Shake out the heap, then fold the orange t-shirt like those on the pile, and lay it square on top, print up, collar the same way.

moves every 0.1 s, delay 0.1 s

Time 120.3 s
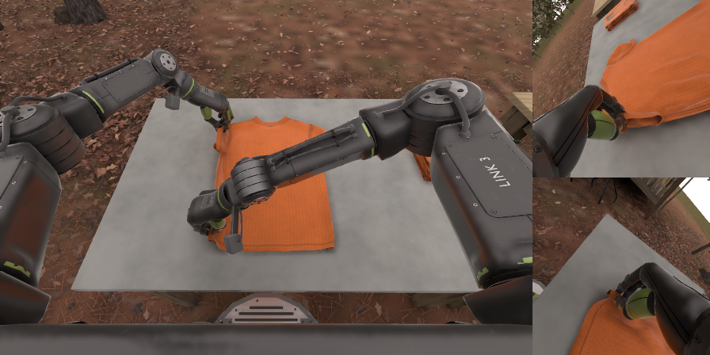C555 R468629303500600500400500509000t516545622i521559626m503555625r487550621l472552610e563555315 L468620381500600500403500477000t515449620i520440626m503442624r488447622l473445609e417561309 E500555

R510495498500499500500l500499500 L521491499500501500500
R511496498 L521493499
R511496499 L522494499500501500500
R511497499 L521496499501501500500
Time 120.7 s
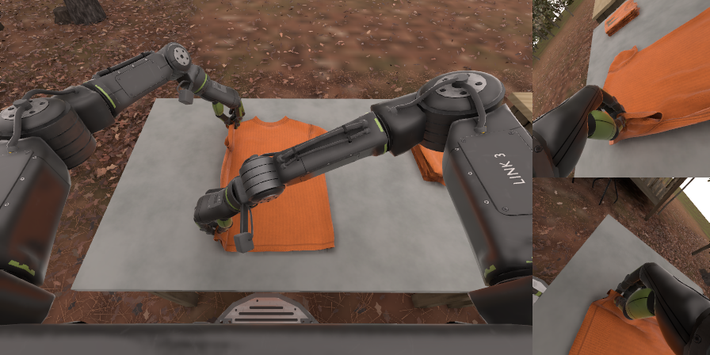C555 R473627303500600500400500508000t516545622i521559626m503555625r487550621l472551610e568553314 L477617381500600500402500479000t515449620i520440626m503442624r488447622l473445609e422560311 E500555

R511498499 L522498499501501500500
R511499498500499500500 L521500499500501500500
R510499499 L521501499500501500500
R510500499 L520503499500501500500
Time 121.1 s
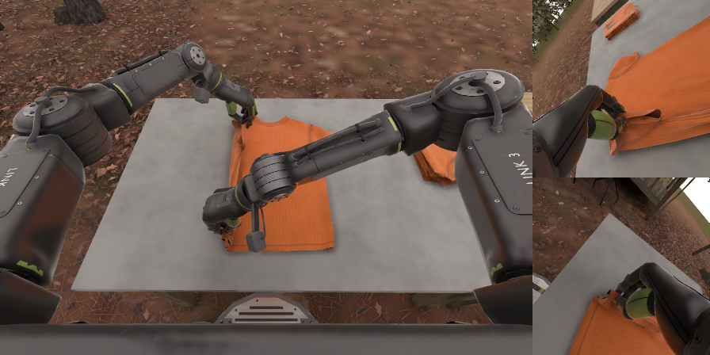C555 R477627303500600500400500507000t516545622i521559626m503555625r487550621l472551610e572552313 L486618381500600500402500480000t515449620i520440626m503442624r488447622l473445609e428561313 E500555

R509501499 L519504499500501500500e519500504
R508502498 L517505499501501500500
R508503498500499500500 L516506499501501500500
R508503498 L514508499
